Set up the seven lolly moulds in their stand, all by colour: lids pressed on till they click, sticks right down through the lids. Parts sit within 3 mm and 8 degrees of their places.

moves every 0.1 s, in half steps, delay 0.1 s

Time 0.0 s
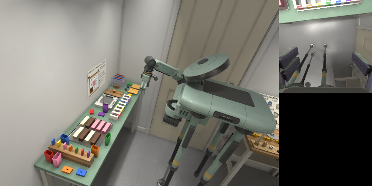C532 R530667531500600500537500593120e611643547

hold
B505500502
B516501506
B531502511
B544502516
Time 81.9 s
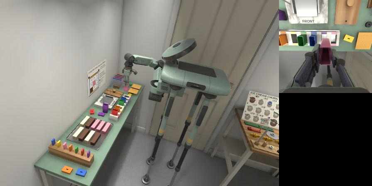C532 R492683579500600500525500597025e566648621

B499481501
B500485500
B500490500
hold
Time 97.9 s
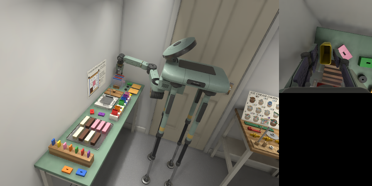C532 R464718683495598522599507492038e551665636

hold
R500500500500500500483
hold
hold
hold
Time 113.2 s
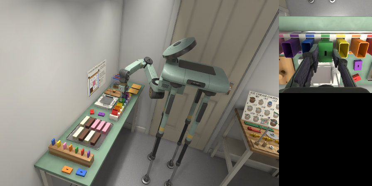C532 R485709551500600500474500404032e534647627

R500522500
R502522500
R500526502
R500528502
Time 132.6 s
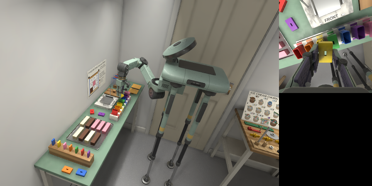C532 R482693543501600500554499584032e522648623

R493546483498464500500
R496550486500466500500
R499544492500474500500
R500528498500484500500
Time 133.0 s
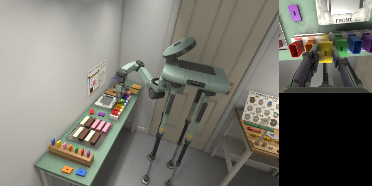C532 R480703540500600500531500595032e515656622

R500514500
R500504500500498500500
hold
hold
R506506501
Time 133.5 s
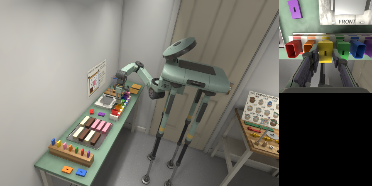C532 R481706540500600500526500597032e514658622

R512514500
R510518498e505500503
R504520499
R500522500
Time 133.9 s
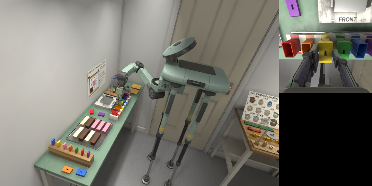C532 R482708539500600500526500597032e515659623

R500522500
R500520500
R500526500
R500526500
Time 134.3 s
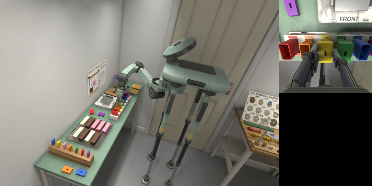C532 R482711539500600500526500596032e515660623

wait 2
R500514500
R500502500500500500510
R500500500500500500506
hold
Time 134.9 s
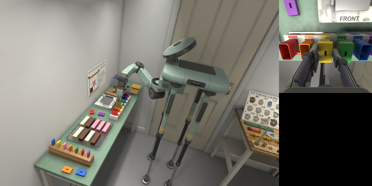C532 R482711539500600500526500596032e515660623

hold
R500496500
R500482500
R500466500500500500507
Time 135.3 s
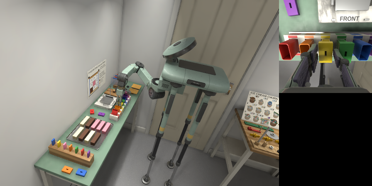C532 R482710539500600500526500597039e515659623

R498452500
R493446497
R474468486500496500500
R450500475500494500500
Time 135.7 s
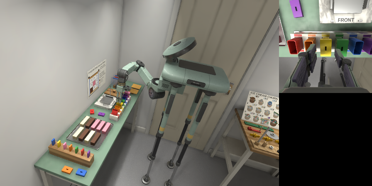C532 R482701539500600500526500596046e515655622

R427526463500494500500
R414542456500492500500
R412552455500492500500
R412556457500494500500
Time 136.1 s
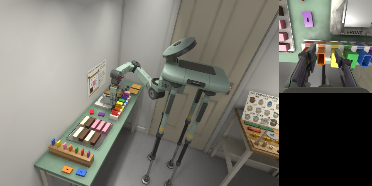C532 R468705532500600500521500598046e503656614

R419560458500494502500
R427562463500492502500
R452556475
R474542488498496502500
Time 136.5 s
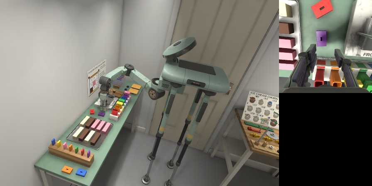C532 R450718523501600500516500599046e490663603

R489524496
hold
R500500500500500502500
hold
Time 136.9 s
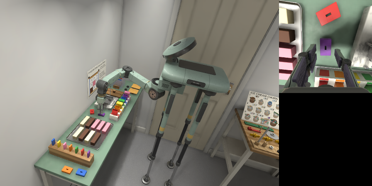C532 R447723521501600500515500599046e488666602

R500502500
R500508500
R502518500
R500530500
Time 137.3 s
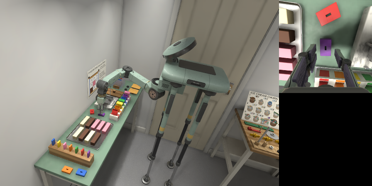C532 R447724521500600500515500599046e488666602

R500538500
R500532500
R500522500
R500512500
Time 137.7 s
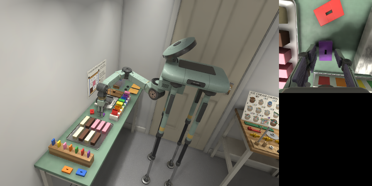C532 R447731521500600500515500599046e488669602

hold
hold
R500498500500500500460
R500498500500500500460
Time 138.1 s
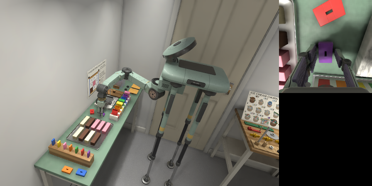C532 R447732521500600500515500599046e488670602

R500500500500500500460
R500500500500500500461
hold
hold
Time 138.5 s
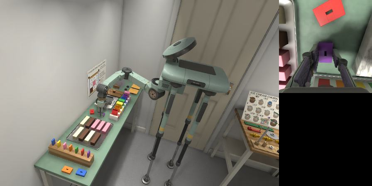C532 R447732521500600500515500599033e488670602

hold
hold
R500498500
R500486502500502500500
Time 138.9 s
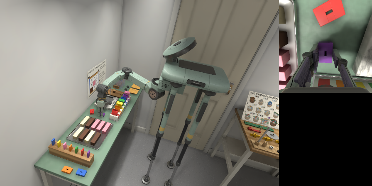C532 R447732521500600500515500599033e488670602

R503466504
R510440511500502500500
R517418522500504500500
R530418538
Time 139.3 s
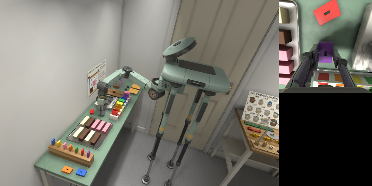C532 R448725522500600500516500599033e489666603

R543428554502504498500
R553446567502504498500
R560460574500504498500
R565474579500504498500
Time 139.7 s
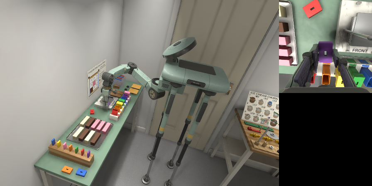C532 R456709533500600500519500598033e500659612

R563484581500504498500
R565488583502504498500
R567488583502504498500e613480550
R565488581e619474540
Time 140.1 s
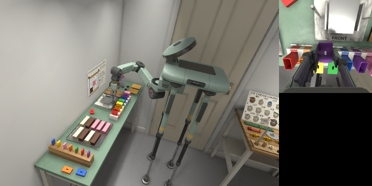C532 R470704551499600500522500598033e519659625

R565490583500504498500
R563498579500504498500e617504527
R558508572500504500500e615494513
R542516552502504500500e584504509
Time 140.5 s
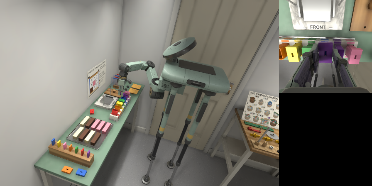C532 R484702568500600499524501597033e545657633

R522520527e539514506
R508516511e512508502
hold
hold
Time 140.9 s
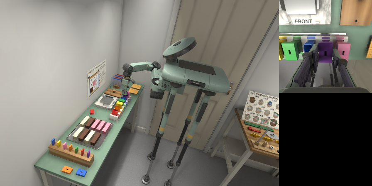C532 R490706576500600500526500597033e558659635

hold
R506506499
R512512498
R510518498
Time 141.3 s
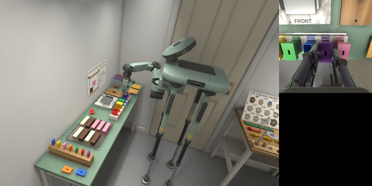C532 R491706576500600500526500597033e558659635

R504520499
R500522498
R500522498
R500520500
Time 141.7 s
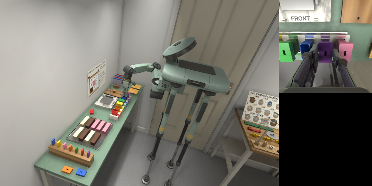C532 R492711576500600500526500597033e559661635

R500524500
R500526500
hold
hold
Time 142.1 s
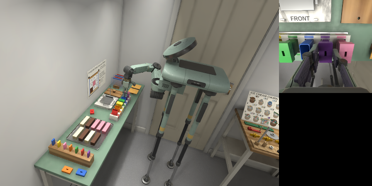C532 R492711576499600500526500597033e559661635

hold
hold
R500510500500500498500
R500502500500500498510
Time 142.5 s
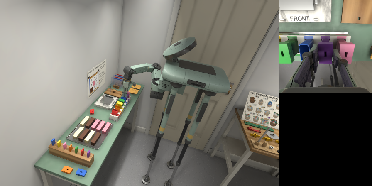C532 R492712576499600500526500597032e559662635

R500502498500500498506
R500500498
R500498500
R500496502
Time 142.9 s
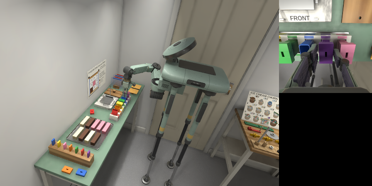C532 R492712575500600500526500597039e559662635

R500484500
R500466500
R498444498500504500500
R491430493500508500507
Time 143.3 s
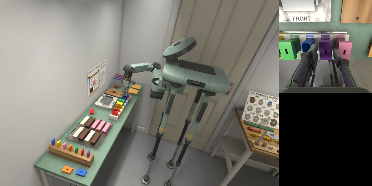C532 R492707575500600500526500596039e559660635

R468434475500516502500e461442482
R443448456502524502500e431428472
R425466445502528502500e412432465
R416480440502528502500e394462466
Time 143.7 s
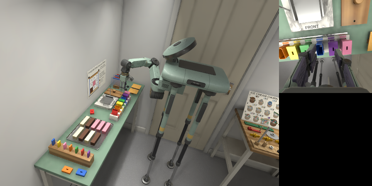C532 R484694569499600501540499592046e551648631

R415488436503526504500e385486465
R415494436501524504500e392490458
R415496436501524504500e394502456
R415496436501524504500e399504449
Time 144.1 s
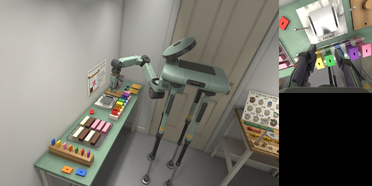C532 R465691555499600503557498582046e527642623

R413496434503524504500
R411496435503524504500e411500435
R413500434501526504500e411518435
R414512438501528504500e421516431
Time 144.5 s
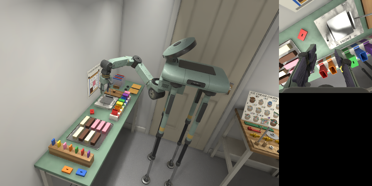C532 R447690541498600505571498571046e506641610

R421534443503530506500e433512433
R429556448503534506500e442516440
R445580460503534506500
R459596472503532504500
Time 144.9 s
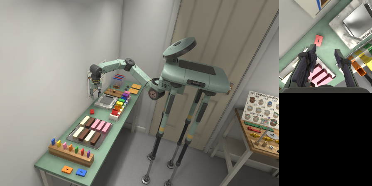C532 R430698529497600507586498552046e491645595

R475602484501528504500
R487598492501526504500
R493578497501520504500
R498552498500512502500
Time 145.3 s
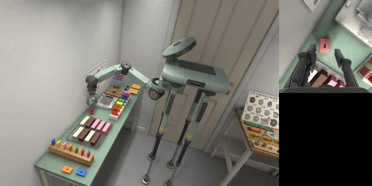C532 R426719526498599510594499533046e484653590

R500524500
hold
hold
R500516502
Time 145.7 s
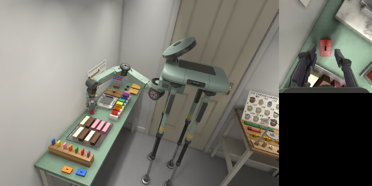C532 R425723525497599510595500530046e483656590

R500534502
R500542500
R500538500
R502522500
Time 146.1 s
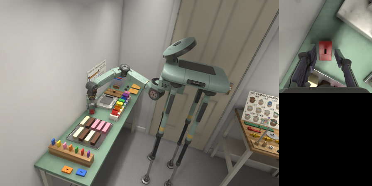C532 R425730526497599510595500530046e482658590

hold
hold
R500500500500500500460
R498500500500500500460
R500500500500500500460
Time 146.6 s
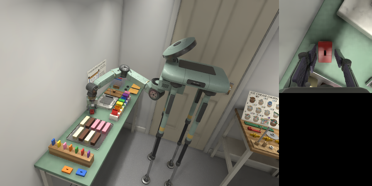C532 R426732526497599510595500530045e482660591

R500500500500500500460
hold
hold
hold
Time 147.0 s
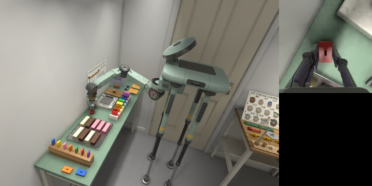C532 R426732526497599510595500530033e482660591

hold
R500498500
R500486500
R502470500500496500500
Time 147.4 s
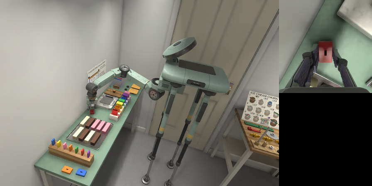C532 R426732526497599510595500530033e482660591

R514454498500484500500
R529444493500472500500
R545446491500466500500
R555452490502464500500
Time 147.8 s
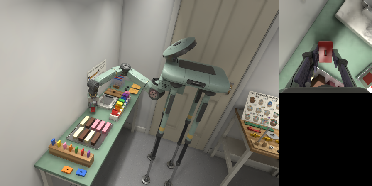C532 R430721525495599509590501543033e486653593

R565460486502464498500
R571462485500464498500
R573466485500464498500
R576468484500464498500
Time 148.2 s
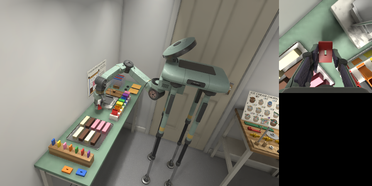C532 R442713522493599508577500564033e490650597

R576468484500464498500
R576472484500464498500
R575476485500464498500
R571480485500464498500
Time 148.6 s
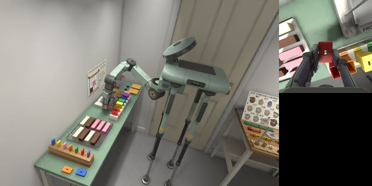C532 R459706519491599506557500582033e494646601

R563490486500464498500
R551500488500468498500
R531508493500476498500
R516514496500484500500
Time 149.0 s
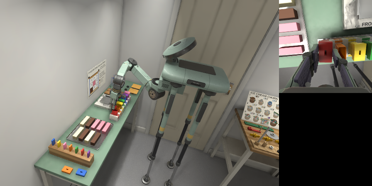C532 R473704516490599503533500594033e496646603

R506510497
hold
R500500500
hold
hold
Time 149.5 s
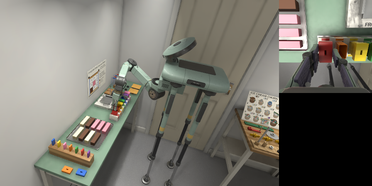C532 R475706516490599503526500596033e495648603

R506506497
R510512497
R508518497
R504520497
R502522500
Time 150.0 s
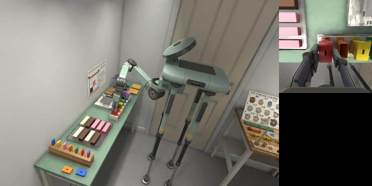C532 R476708515489599503526500596033e495648603

R502522500
R500520500
R500524500
R500526500500500498500
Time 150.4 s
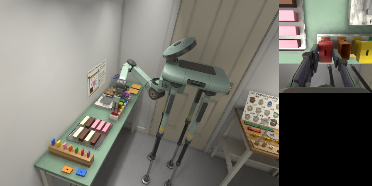C532 R476711515489599503526500596033e494649603

hold
R500524502
hold
hold
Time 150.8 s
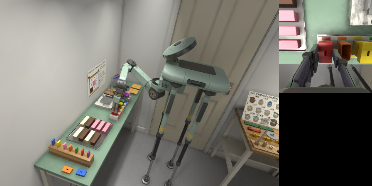C532 R476711515489599502526501596033e494650603

R500512502
R500502502502500498510
R500502502502500498506
hold
hold
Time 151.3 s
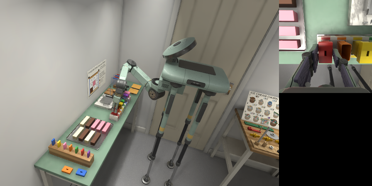C532 R476711515489599503526500596037e494650603

R500496500
R500484500
R500472500500500500507
R499460496
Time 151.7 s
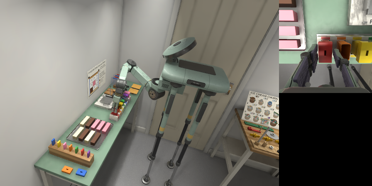C532 R476710515490599503526500596039e495649603

R495454491500500498500
R479460469499498496500
R465470443499498496500
R454482426499498496500
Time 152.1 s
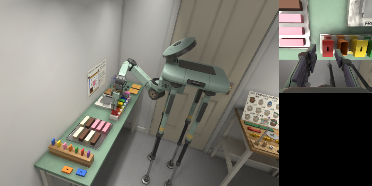C532 R474701512491600502526500597046e493646599

R449486421499498496500
R449488417497496496500
R449490415497496496500
R449492415497498496500
